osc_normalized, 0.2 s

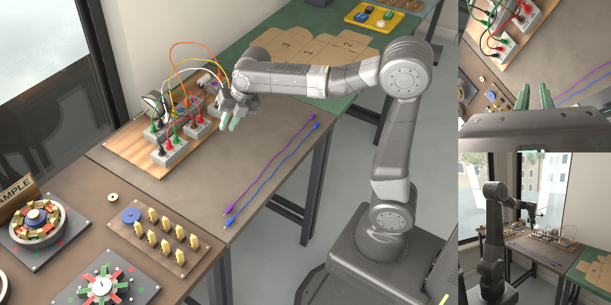R 544 102 999, 28 19 -94, -60 -73 -32, 19. Base. Camera -49 845 1839, 44 -55 -71, -80 -60 -3

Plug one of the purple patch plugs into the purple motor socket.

[-0.117, 0.104, -0.016, 0.135, 0.126, -0.132, 0.66, 0.000, 0.000, 0.000]
